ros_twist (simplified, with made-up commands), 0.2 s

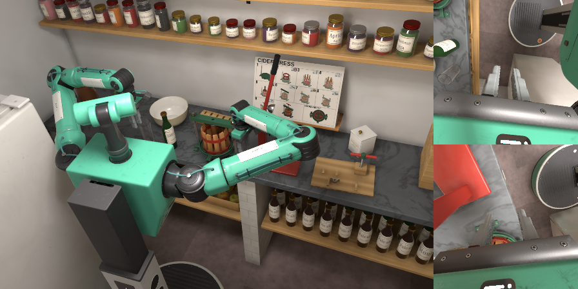R 496 -296 178, -1 -1 -100, -96 27 1, 42. L 318 101 400, 0 -2 -100, -99 14 0, 21. Base. Camera -681 -702 1341, 67 31 -67, 32 -94 -11

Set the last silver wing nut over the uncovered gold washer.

right_twist: {linear: {x: -0.034, y: -0.263, z: -0.090}, angular: {x: 0.00, y: -0.02, z: 0.00}}
right_gripper: {position: 0.042}
left_twist: {linear: {x: 0.000, y: -0.002, z: 0.000}, angular: {x: 0.00, y: 0.00, z: 0.00}}
left_gripper: {position: 0.021}
cmd_vel: {linear: {x: 0.000, y: 0.000}, angular: {z: 0.00}}
